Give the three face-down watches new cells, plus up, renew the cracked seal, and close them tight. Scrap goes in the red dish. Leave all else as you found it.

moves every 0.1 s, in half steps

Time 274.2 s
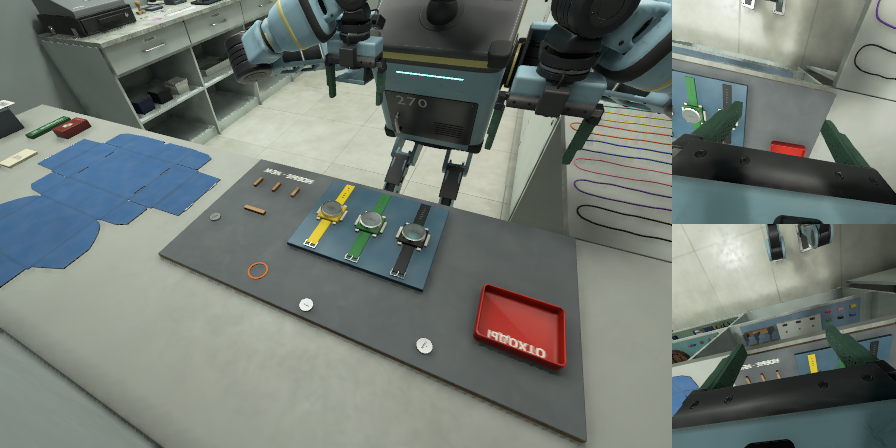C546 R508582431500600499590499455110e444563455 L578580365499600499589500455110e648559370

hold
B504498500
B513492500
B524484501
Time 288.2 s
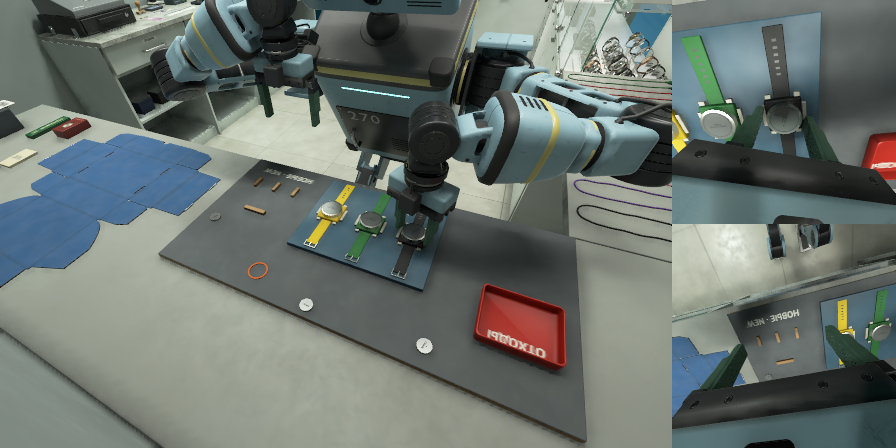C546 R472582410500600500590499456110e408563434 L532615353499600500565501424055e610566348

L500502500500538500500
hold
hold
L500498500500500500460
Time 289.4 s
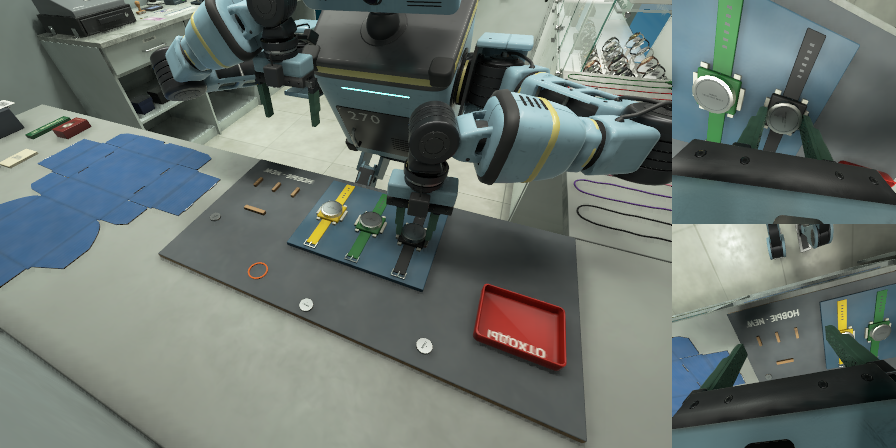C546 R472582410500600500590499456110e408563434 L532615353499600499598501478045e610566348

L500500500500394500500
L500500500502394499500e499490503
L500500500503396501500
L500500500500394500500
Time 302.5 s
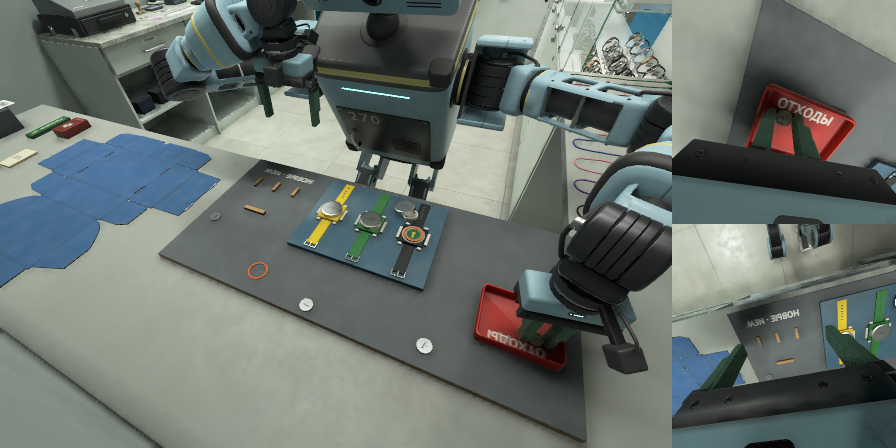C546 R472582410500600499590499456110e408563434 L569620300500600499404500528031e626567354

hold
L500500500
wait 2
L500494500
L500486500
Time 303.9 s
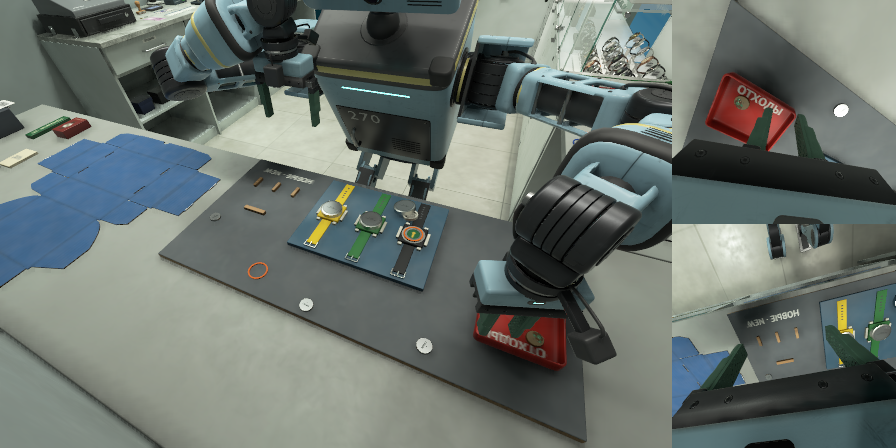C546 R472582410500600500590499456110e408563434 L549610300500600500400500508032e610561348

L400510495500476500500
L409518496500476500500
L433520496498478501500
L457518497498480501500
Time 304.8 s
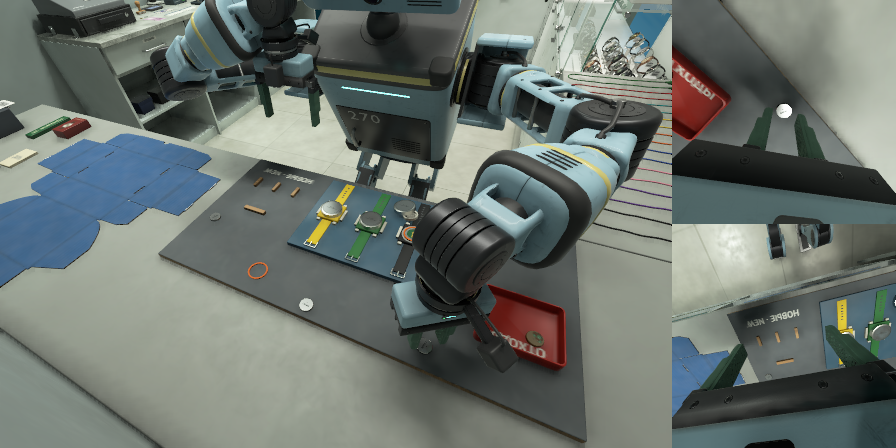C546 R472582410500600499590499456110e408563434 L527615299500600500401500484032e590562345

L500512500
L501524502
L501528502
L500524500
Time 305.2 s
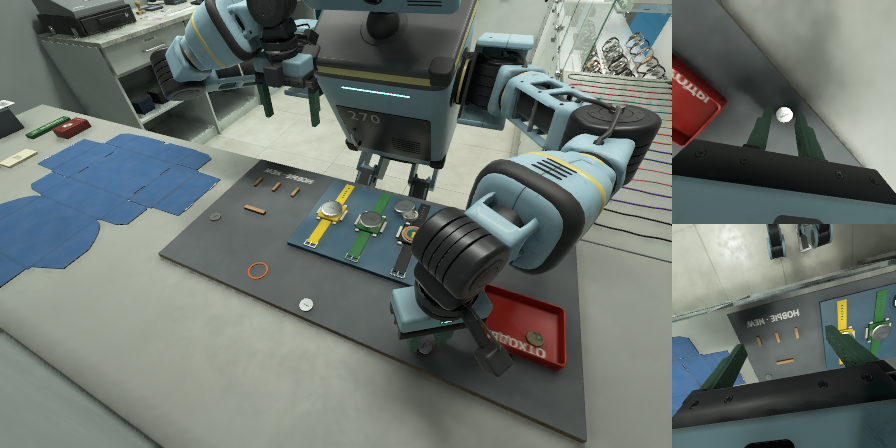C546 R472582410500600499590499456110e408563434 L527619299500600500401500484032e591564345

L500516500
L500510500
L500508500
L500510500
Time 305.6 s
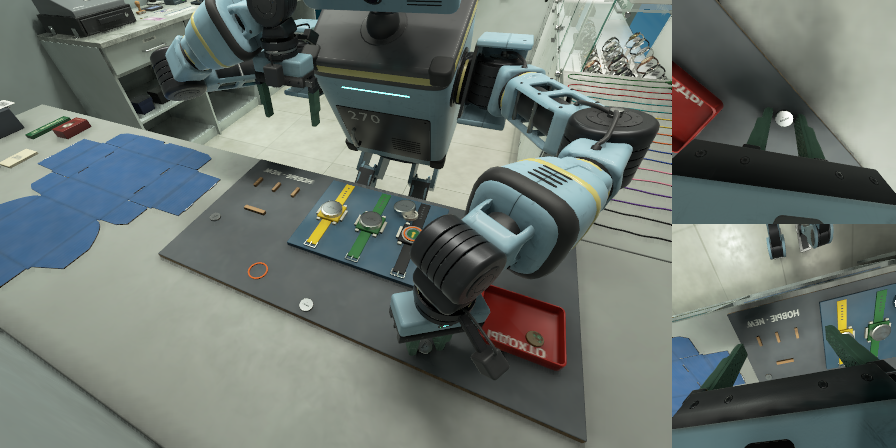C546 R472582410500600499590499456110e408563434 L527621299499600500401499485032e591565345

hold
L500510500500500500493
hold
hold
hold
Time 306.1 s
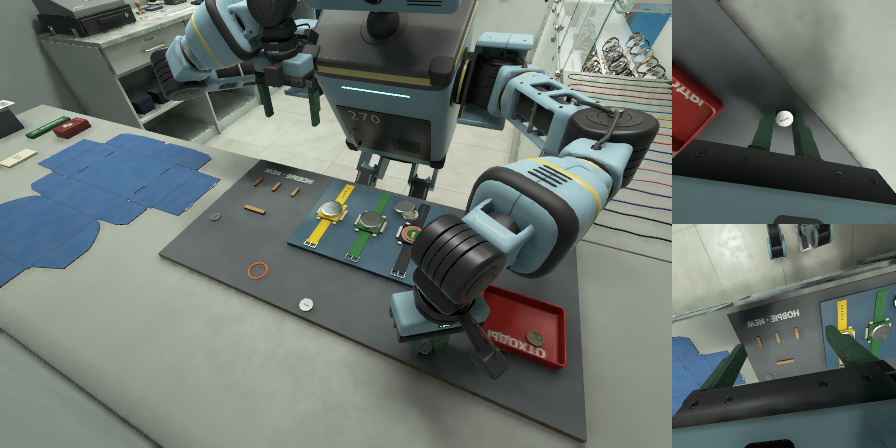C546 R472582410500600499590499456110e408563434 L527621299499600499401499485025e591565345

L500510500500500500495
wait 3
L500508500
L500502500
L499488503500506500500e500486500
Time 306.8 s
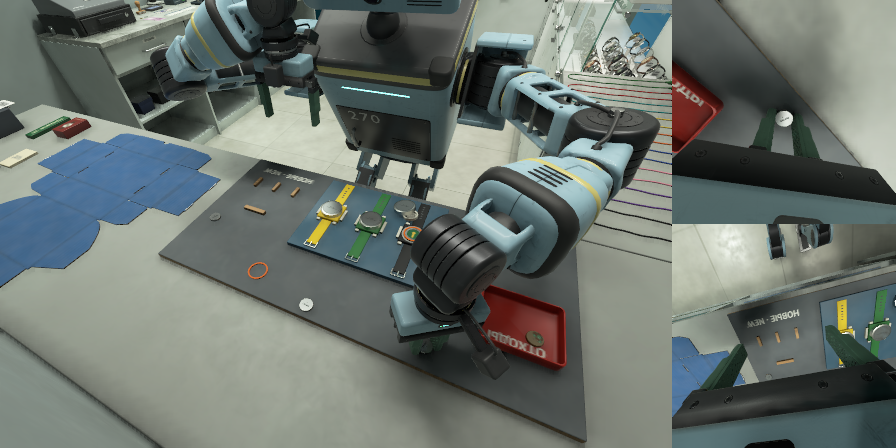C546 R472582410500600499590499456110e408563434 L527621299499600499401499485023e591565345

L500468509500516500500
L502448525500522500500
L504438549500524500500
L506450569502524499500
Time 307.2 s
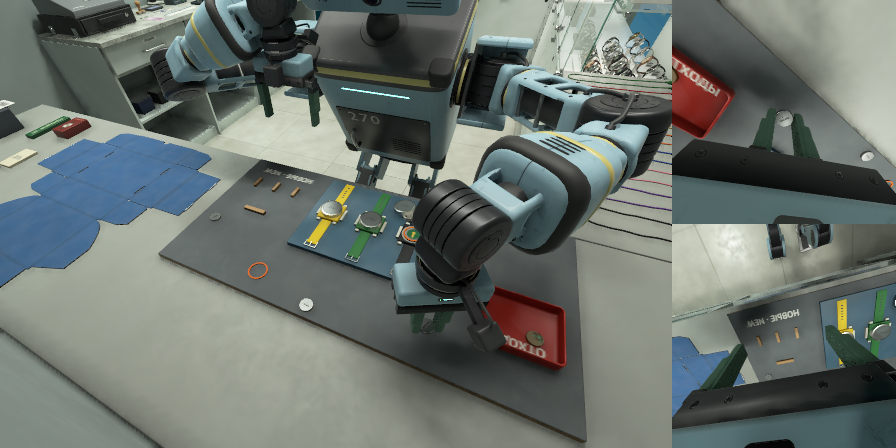C546 R472582410500600500590499456110e408563434 L528611305499600499400499500023e595560346

L508472584502524499500
L507490593502524499500
L508498599502526499500
L506500600503526501500e537492510
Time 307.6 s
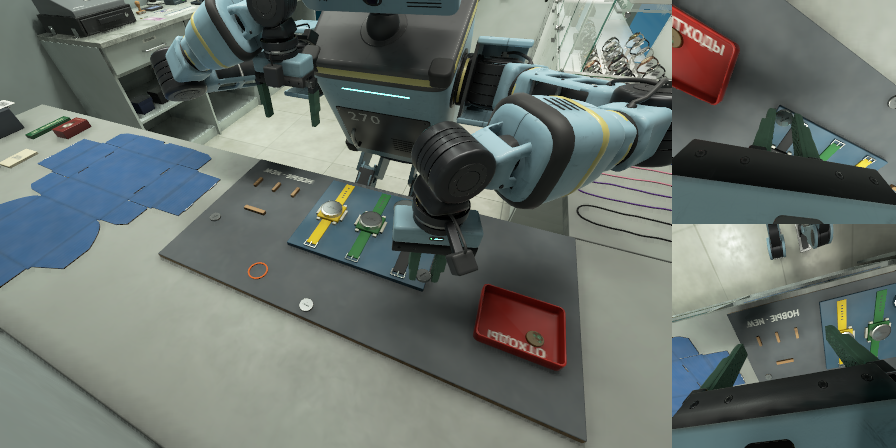C546 R472582410500600500590499456110e408563434 L530607325500600499402500519023e604558348

L505500598503524501500
L506500595502524499500
L508500588502524499500
L505500572500524500500
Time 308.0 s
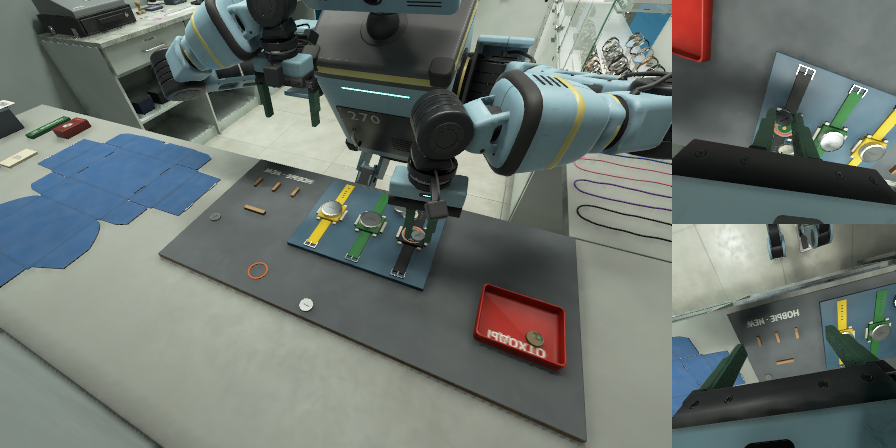C546 R472582410500600500590499456110e408563434 L532607346499600499407500537023e610557349

L504502550500524500500
L502500530502520499500
hold
hold
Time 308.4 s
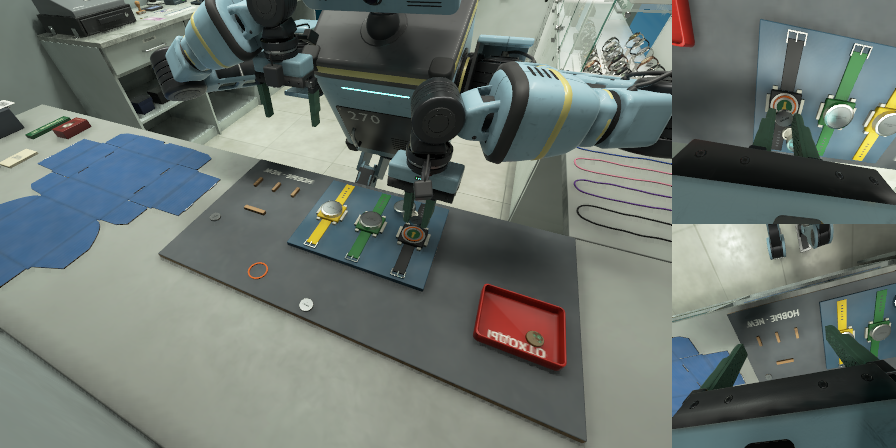C546 R472582410500600500590499456110e408563434 L532607353500600500413500549023e610557349

hold
L500514500
L499528498
L499530498
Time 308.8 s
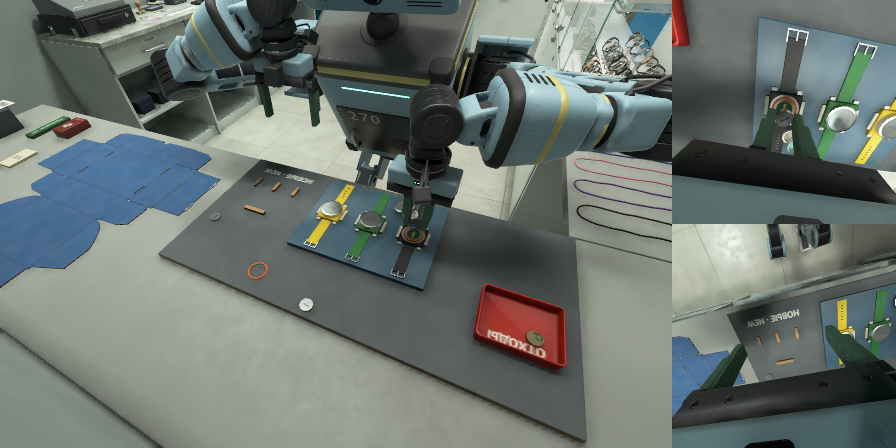C546 R472582410500600499590499456110e408563434 L532610353500600500413500549023e610558349

L500524500
L500516500
L500510500
L500508500
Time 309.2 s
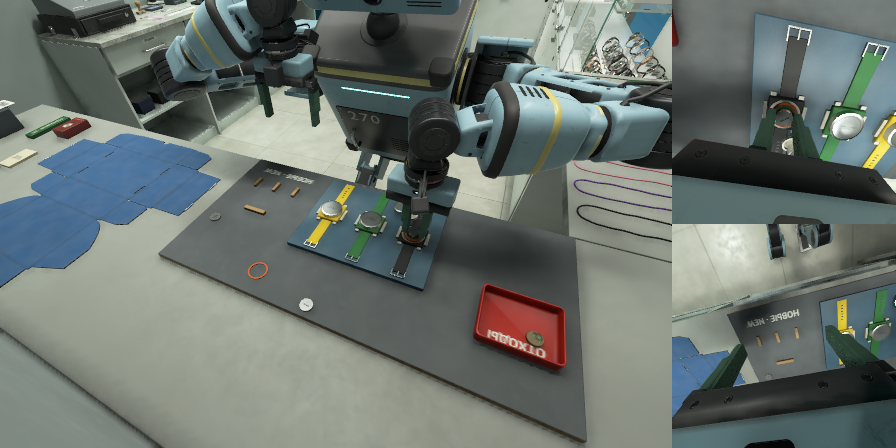C546 R472582410500600499590499456110e408563434 L532614353500600500413500549023e610560349

L500506500500500500514
L500504500500500500506
hold
hold
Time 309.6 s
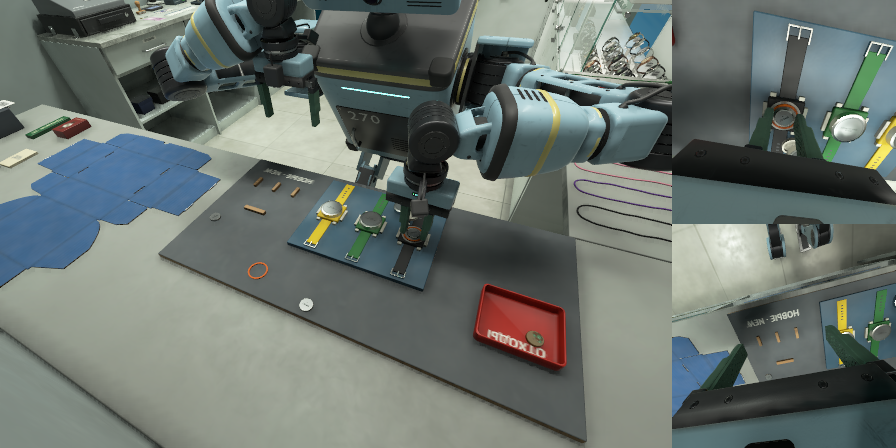C546 R472582410500600499590499456110e408563434 L532615353500600500413500549029e610560348

L500500500500492500500e501490502
L500500500500456500500
L498500501500418500500
L500500500500402500500
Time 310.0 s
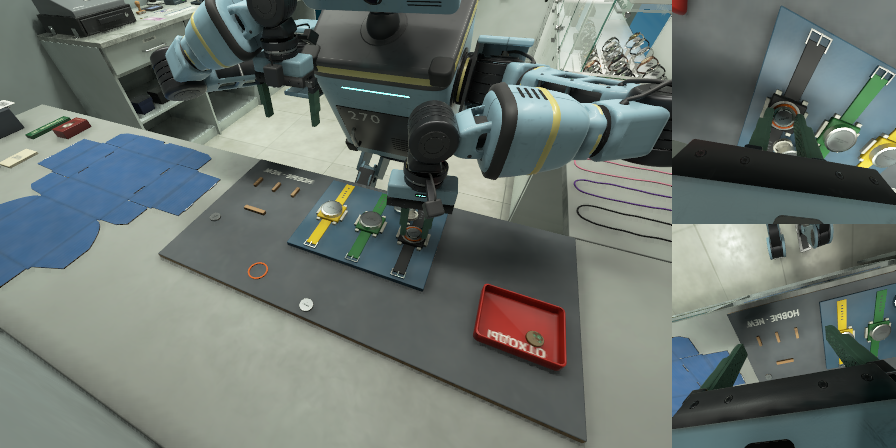C546 R472582410500600499590499456110e408563434 L532615353499600500402500518029e610559349

L500500500500398500500e499488503
L500500500500398500500
L500500500500398500500
L500500500500398500500
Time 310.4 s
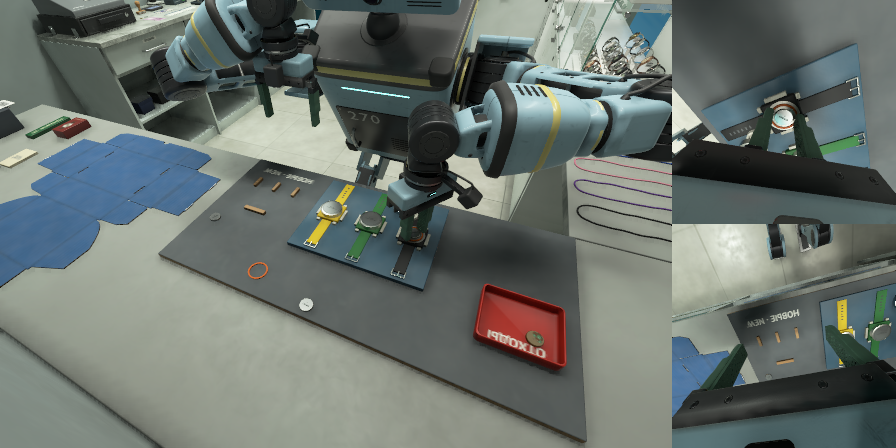C546 R472582410500600500590499456110e408563434 L532615353499600500417499444029e610557349

L500500500500404500500e499488503
L498500496500440500500
hold
L501500502
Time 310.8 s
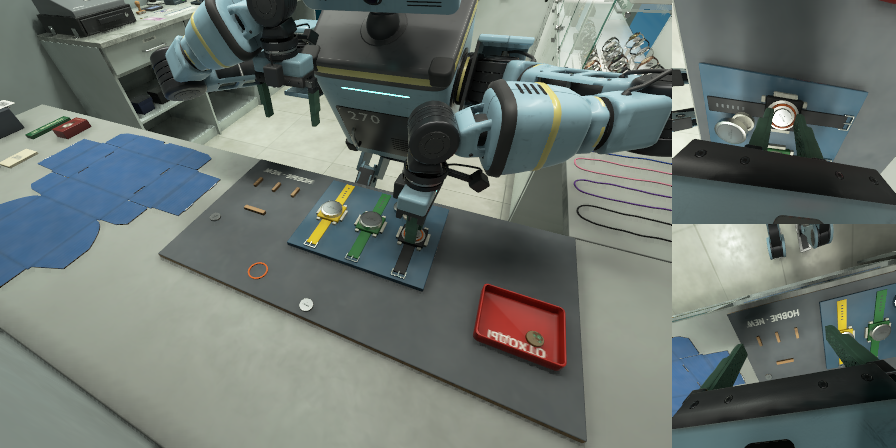C546 R472582410500600499590499456110e408563434 L532615353499600500451499413029e610556349

L503498507
L502494506
L501488502
L499482498
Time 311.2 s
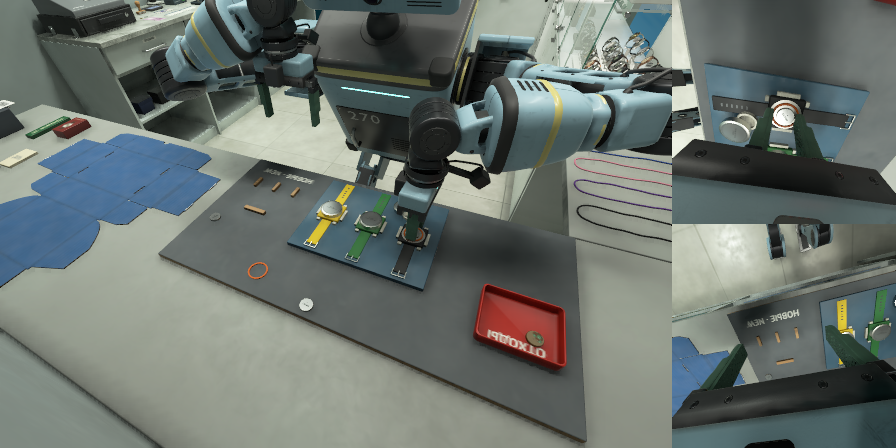C546 R472582410500600499590499456110e408563434 L532614354499600500451499413029e611555350

L498478496
L499486498
hold
L500500500
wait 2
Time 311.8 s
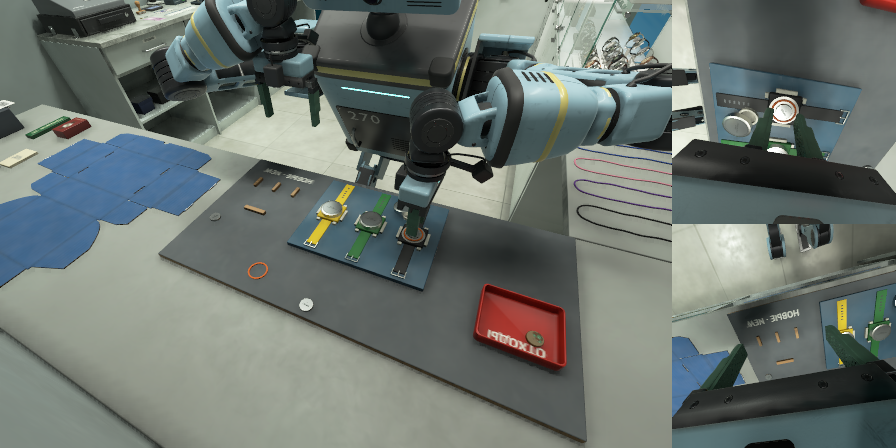C546 R472582410500600500590499456110e408563434 L532611353499600500451499413029e610554350

L498498512500508500500
L498496525500516500528
L499496542500518500500
L498496555500518500500
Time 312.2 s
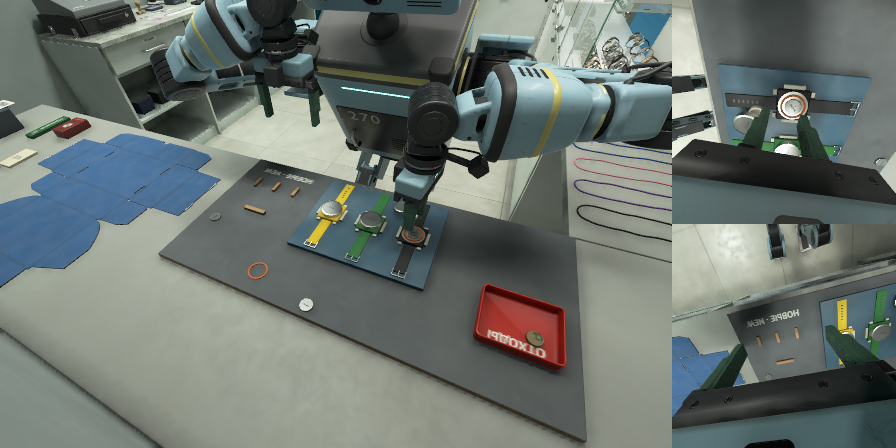C546 R472582410500600500590499456110e408563434 L532610358499600500443499418046e610554350

L497498563500518500500
L497500563500518500500
L497502549500518500500e487488499
L498504531500518500500
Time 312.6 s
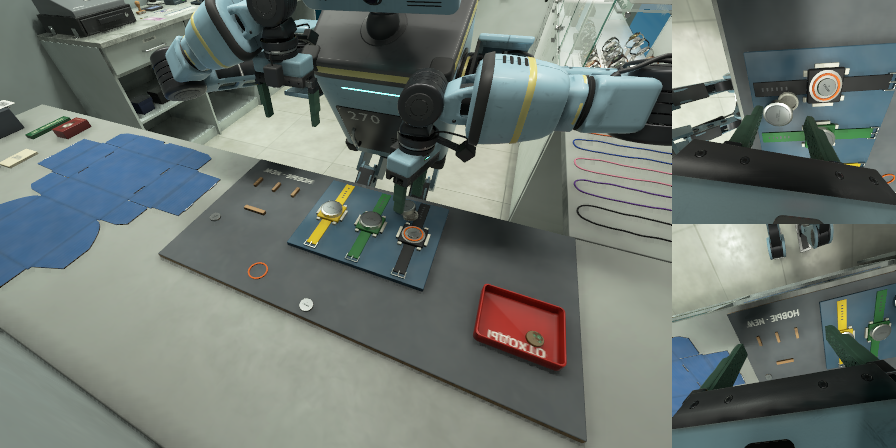C546 R472582410500600500590499456110e408563434 L532610371499600499432499427057e607552350

L500502515
L500502504502504499500
hold
L500500500
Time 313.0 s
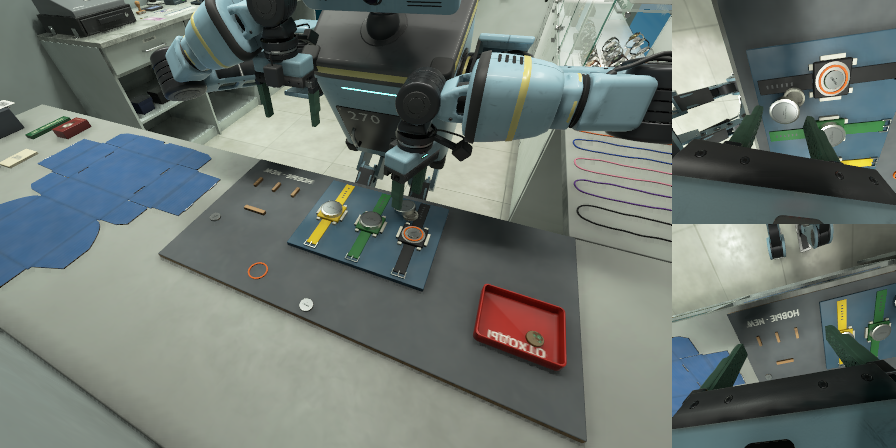C546 R472582410500600500590499456110e408563434 L532610373500600500428500430057e606551349

hold
hold
L498510501495500493500
L496518502489500485500
L496520502486500482500
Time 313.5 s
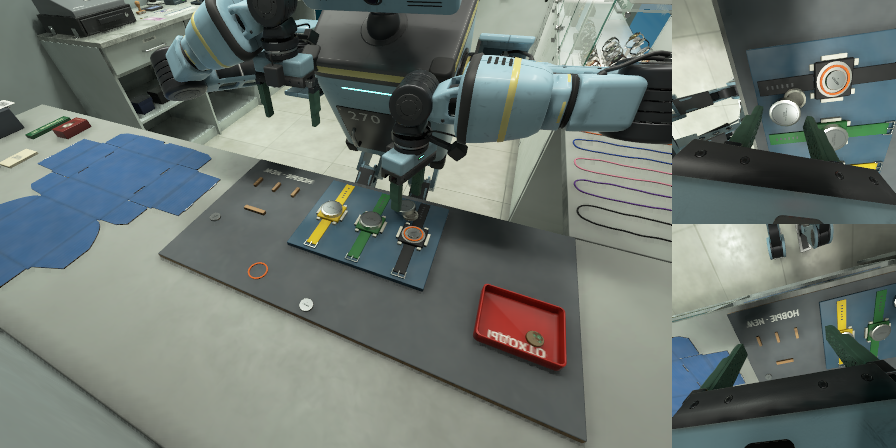C546 R472582410500600500590499456110e408563434 L531612374505600496428501430057e601550349

L499518498487500484500
L503514497493500490500
L504512498498500496500
L502510499
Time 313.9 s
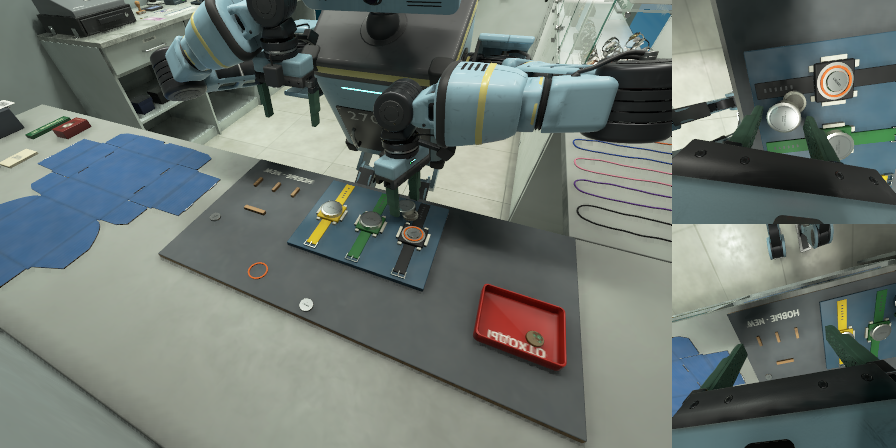C546 R472582410500600500590499456110e408563434 L531616373513599490428502430057e595550348

L500508500
hold
hold
L500500500500500500460
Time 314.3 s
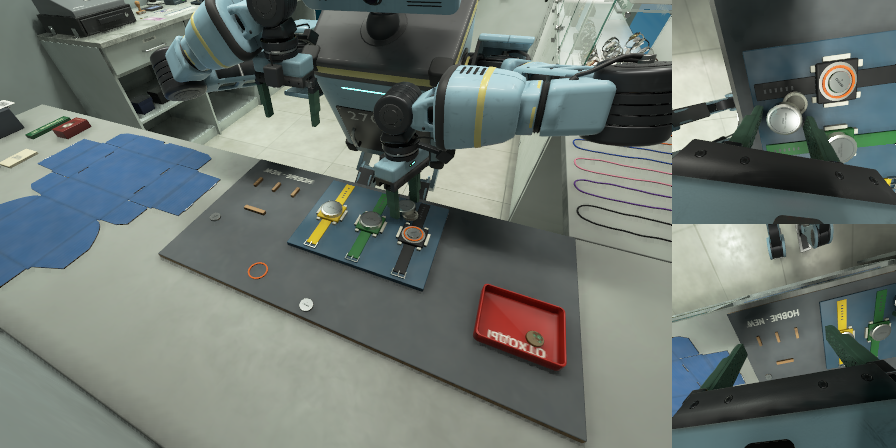C546 R472582410500600499590499456110e408563434 L531617373513599490428502430057e595550348

L500500500500500500460
L500500500500500500460
L500500500500500500490
L500498500500500500490
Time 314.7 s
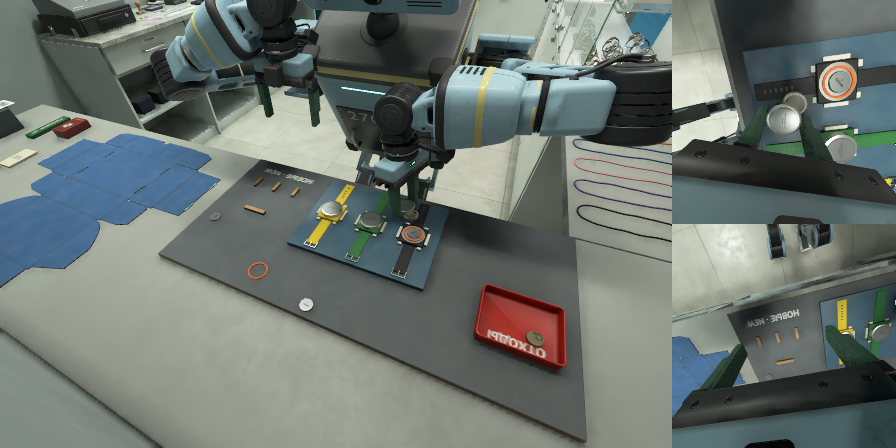C546 R472582410500600499590499456110e408563434 L531617373513599490428502430046e595550348

L500496500500500500490
L500492500
L500486500
L500480500
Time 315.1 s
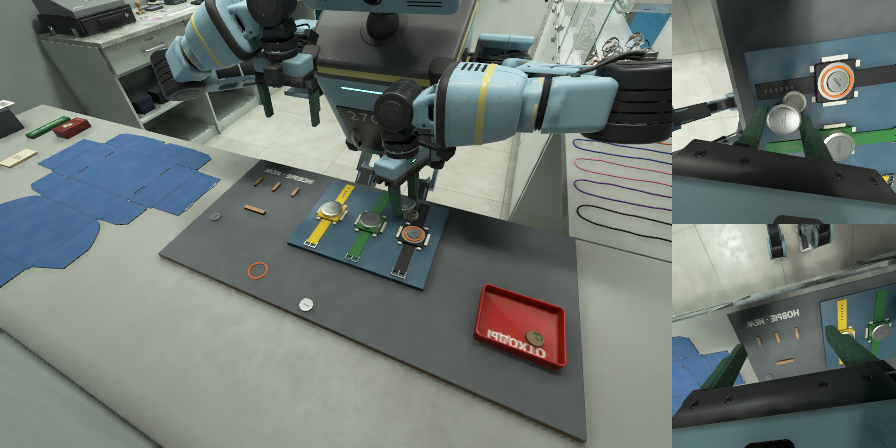C546 R472582410500600500590499456110e408563434 L531615373513599490428502430045e595550348

L500478500
L500480500
L500488500
L500496500
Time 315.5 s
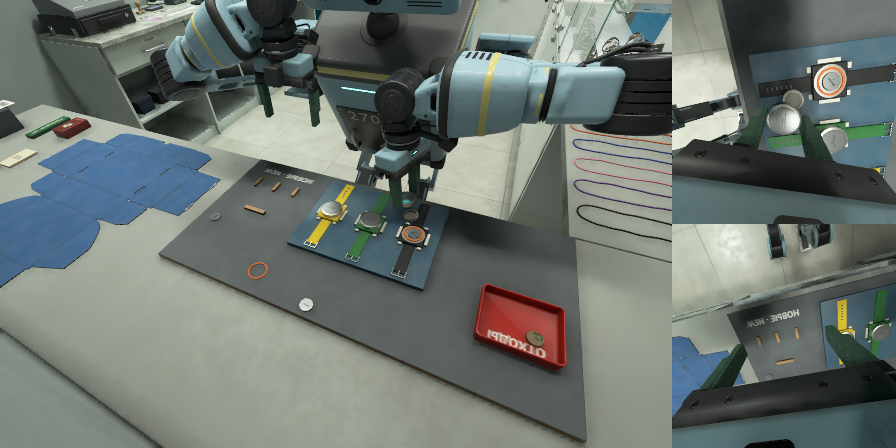C546 R472582410500600499590499456110e408563434 L531611373513599490428502430045e596548349

hold
hold
L495498489502498504500
L486496473503496507500
L476496454505496507500e506504499
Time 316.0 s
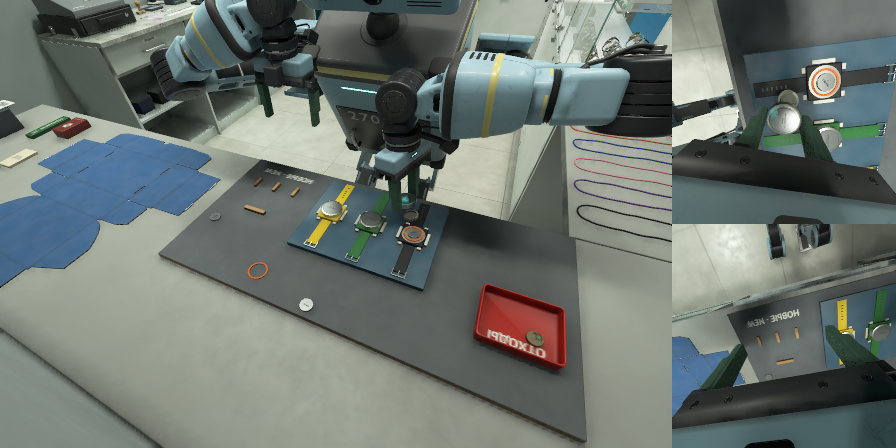C546 R472582410500600499590499456110e408563434 L530610370510599491429501429045e597549349

L467498438505496507500
L462500427503496507500
L459502420504496509500
L458504418504496509500
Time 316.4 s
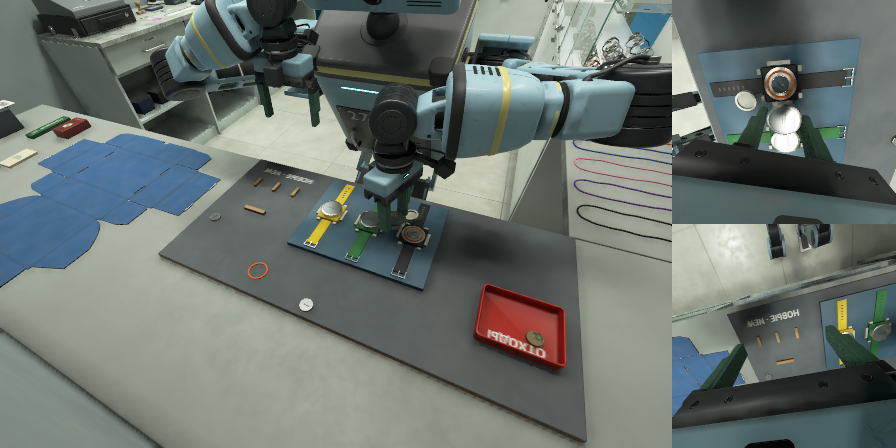C546 R472582410500600499590499456110e408563434 L522610355505600496432501427045e596552348

L460510423503496507500
L469522444503496507500
L480530465503498507500
L491528484
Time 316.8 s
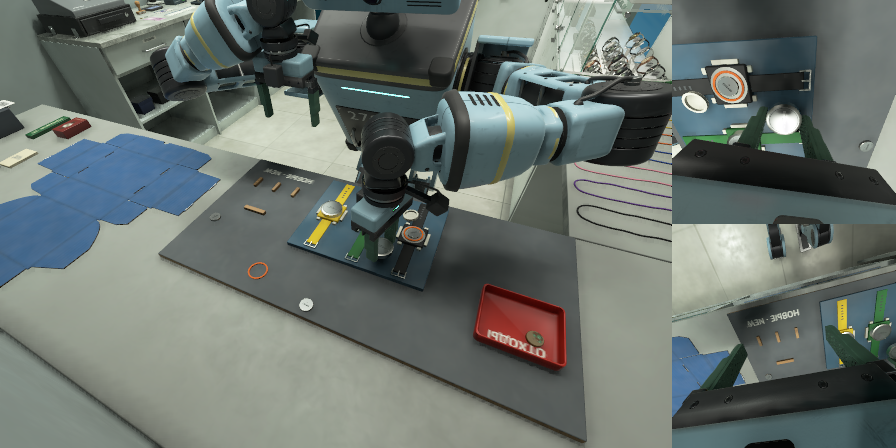C546 R472582410500600499590499456110e408563434 L515615342500600500433500425045e592557346

L496520495501498502500
L498512501
L501506502500500500514e503496501
L501502502500502500509
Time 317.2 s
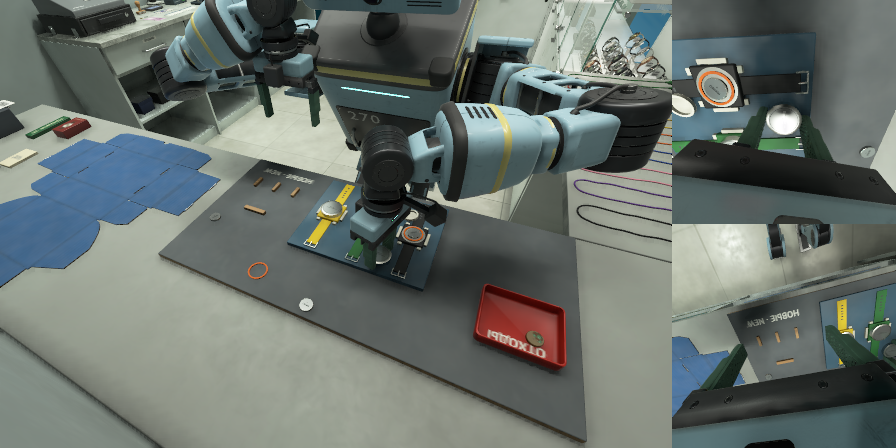C546 R472582410500600500590499456110e408563434 L514618342499600500434499425048e592558346

hold
hold
hold
hold
L500488500
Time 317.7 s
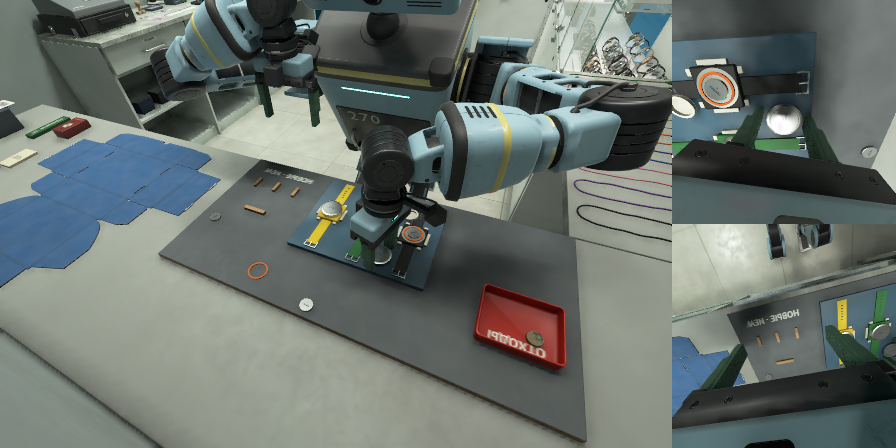C546 R472582410500600499590499456110e408563434 L514618342500600500433500425054e592558346

L501476502500502500500
L511468515500512500500
L525466533500524500485
L542474556500530500500
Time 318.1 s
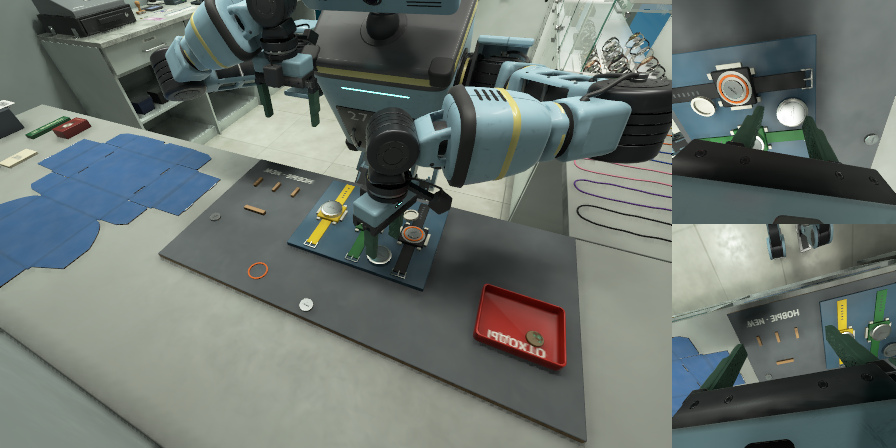C546 R472582410500600500590499456110e408563434 L517611345499600500427499432049e595555347

L557486576500532500500
L561496580500532500500e558494512
L557502578500530500500e547496512
L543506560502530499500e534500509
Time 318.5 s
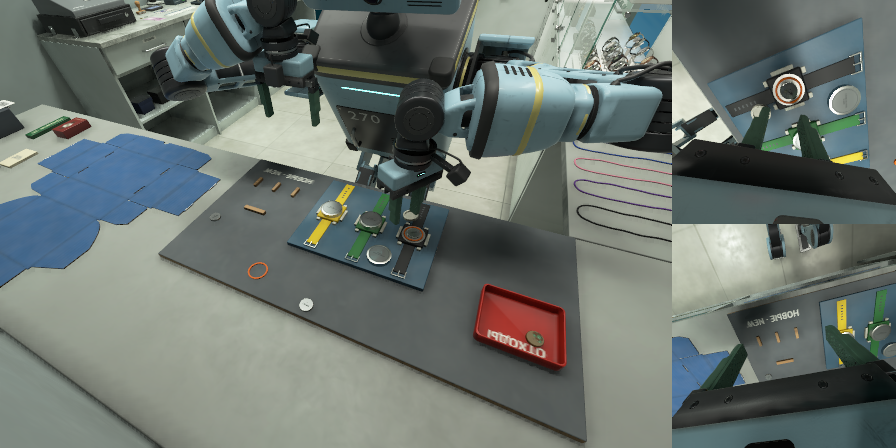C546 R472582410500600499590499456110e408563434 L530610362499600499413499451039e607554349

L527508538502530499500
L513506520502518499500
hold
hold
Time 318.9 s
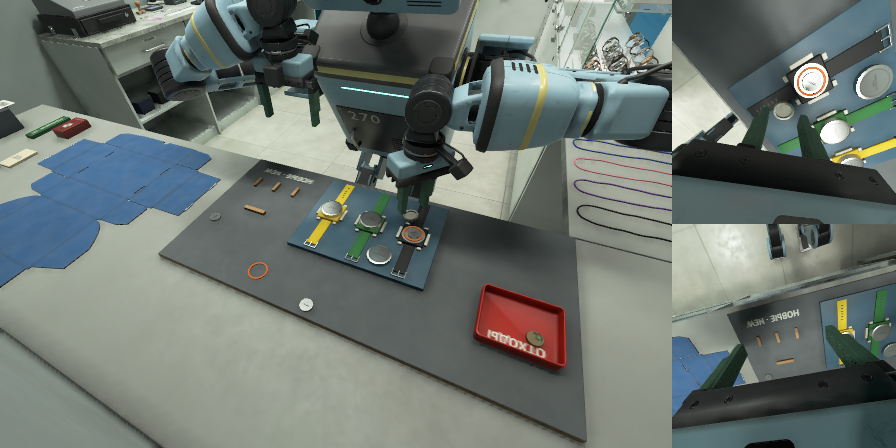C546 R472582410500600500590499456110e408563434 L534611367499600500407499464039e610554350

hold
L498508501497504493500
L499516503496508486500
L500520500495508485500
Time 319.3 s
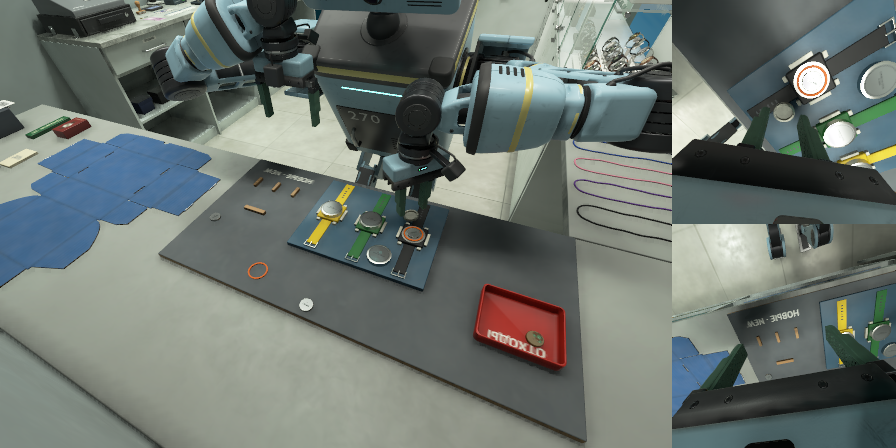C546 R472582410500600500590499456110e408563434 L533613368506600498406505468039e606554349

L502518499496506486500
L502514499498504490500
L500512500
L500510500
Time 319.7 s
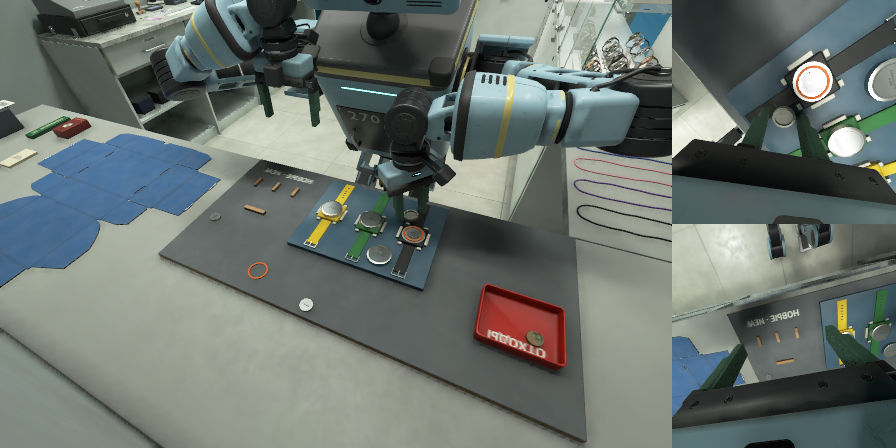C546 R472582410500600499590499456110e408563434 L534616367512599496405510470039e602555348

L502508499
hold
hold
L500502500500500500489
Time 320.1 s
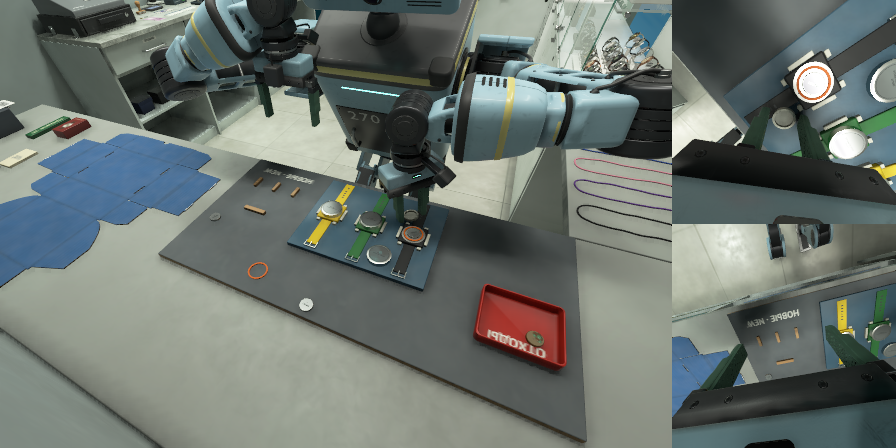C546 R472582410500600499590499456110e408563434 L534617367511599496405510470038e602555348

hold
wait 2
L500500500500500500497
L500496500
L500492500
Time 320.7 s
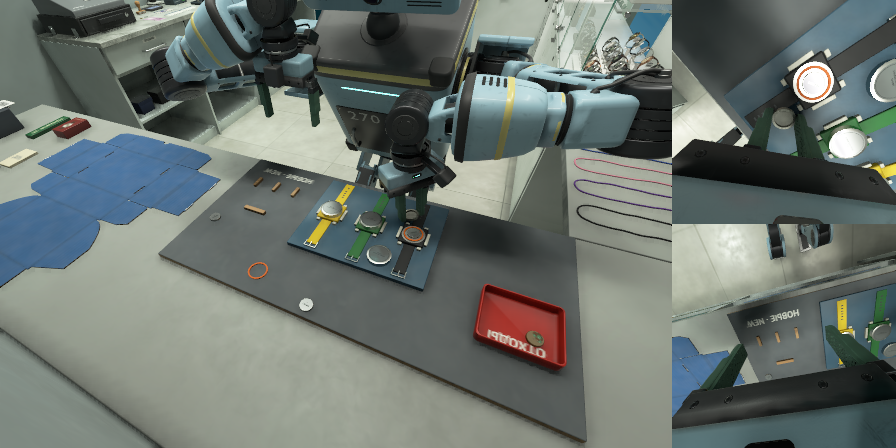C546 R472582410500600500590499456110e408563434 L534616367511599496405509470031e602555348

L500486500
L502482499500502500500
L509482496503514501500
L519484489503528503500
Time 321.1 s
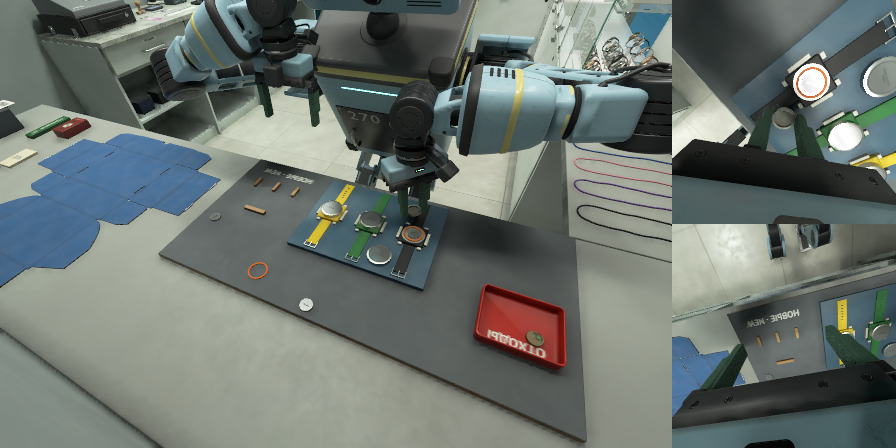C546 R472582410500600499590499456110e408563434 L535613367510599496403509477031e604554348

L534486483503534503500
L544488476503536503500
L552494473503536503500
L559500470504534505500e575516528
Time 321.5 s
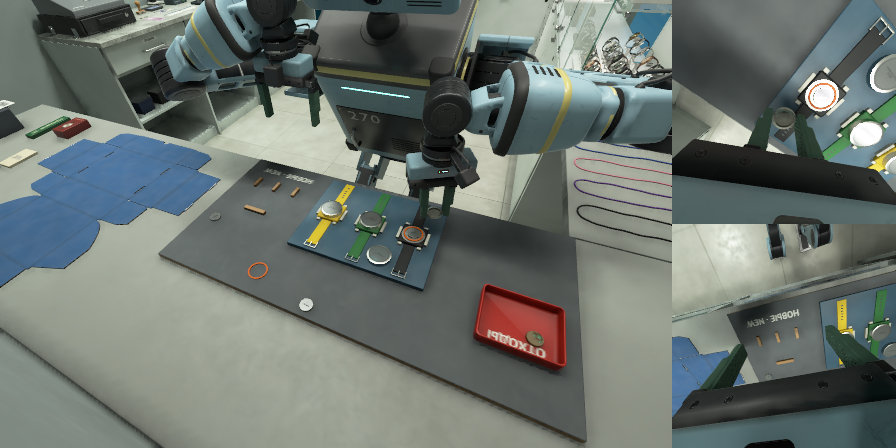C546 R472582410500600499590499456110e408563434 L545611361507600496400507504031e616557351

L561504469504534505500
L557508471503536503500
L549512477503536503500
L538514482504534505500
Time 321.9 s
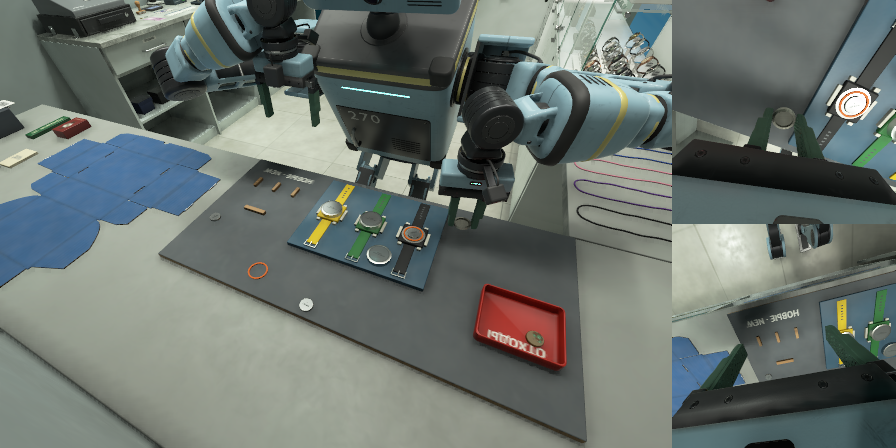C546 R472582410500600499590499456110e408563434 L557613355503600498405503531031e632562358

L527512486502534506500
L518508490502540506500
L509504496502562504500
L502502499500584500500e503498503
